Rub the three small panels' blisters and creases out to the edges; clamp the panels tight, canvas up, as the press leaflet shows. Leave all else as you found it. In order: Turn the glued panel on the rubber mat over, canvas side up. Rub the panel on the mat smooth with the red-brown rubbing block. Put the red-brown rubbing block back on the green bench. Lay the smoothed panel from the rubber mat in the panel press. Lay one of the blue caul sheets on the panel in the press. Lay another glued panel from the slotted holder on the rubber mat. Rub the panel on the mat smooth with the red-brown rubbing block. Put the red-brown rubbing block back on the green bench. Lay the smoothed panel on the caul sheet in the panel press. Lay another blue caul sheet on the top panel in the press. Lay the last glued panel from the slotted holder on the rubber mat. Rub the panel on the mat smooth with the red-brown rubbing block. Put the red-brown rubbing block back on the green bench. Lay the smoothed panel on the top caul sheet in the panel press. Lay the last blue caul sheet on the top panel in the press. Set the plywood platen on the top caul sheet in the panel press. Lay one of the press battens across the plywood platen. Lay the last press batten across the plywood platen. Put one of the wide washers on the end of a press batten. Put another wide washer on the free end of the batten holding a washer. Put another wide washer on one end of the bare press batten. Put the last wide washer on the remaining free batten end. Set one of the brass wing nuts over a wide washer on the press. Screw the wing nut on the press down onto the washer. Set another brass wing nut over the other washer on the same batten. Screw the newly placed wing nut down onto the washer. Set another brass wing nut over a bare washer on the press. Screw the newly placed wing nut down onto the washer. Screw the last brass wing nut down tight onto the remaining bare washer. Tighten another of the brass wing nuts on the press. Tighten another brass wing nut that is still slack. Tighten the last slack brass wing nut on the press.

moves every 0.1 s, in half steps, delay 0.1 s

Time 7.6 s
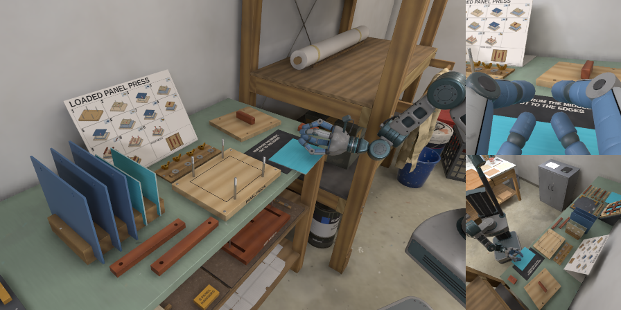C533 R572645512409500541529570565032t500475657i525500658m500525658r475500658e661585476

B444501479
B452501480
B462501483
R499502501 B473501489
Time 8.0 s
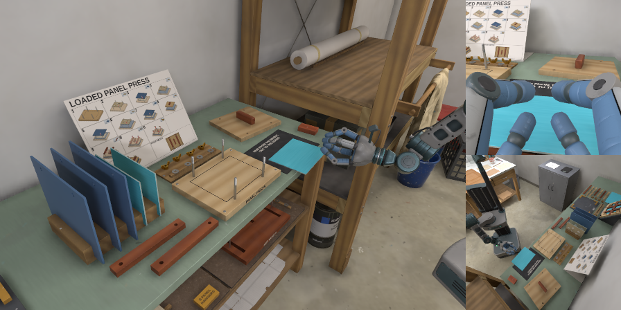C533 R589645496412500548534570563032t500475657i525500658m500525658r475500658e677585451

B485500495
hold
hold
hold
